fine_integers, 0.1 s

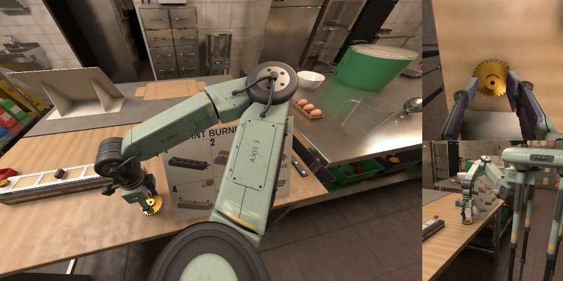R 439 202 33, 0 0 -100, 97 22 0, 50. Base. Camera 237 -3 529, 70 -3 -71, -4 -100 0
43948,20213,3329,19559,24575,-61,4980,0,0,0

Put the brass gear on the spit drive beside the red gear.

43941,20194,2963,19558,24568,0,4977,-11,18,0
